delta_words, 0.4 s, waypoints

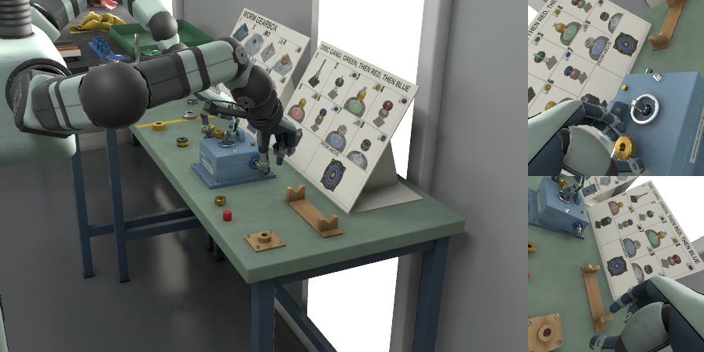R 21 523 1198, 0 100 -1, 52 0 86, 20, tips 13 16 105, 13 62 105, 5 37 62, -9 34 55. L -103 604 1574, 0 100 -1, -100 0 2, 34, tips 15 -15 105, 20 -62 105, 5 -63 105, -9 -34 53. Base. Camera 695, 0 42 91, 100 -1 0

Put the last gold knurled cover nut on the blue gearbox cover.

R right 0 close 1t500500500i500500500m500500500r500500499 L up 34 near 10 tipaway 0 open 2t498501500i500497500m500499500r500501503 B500500500
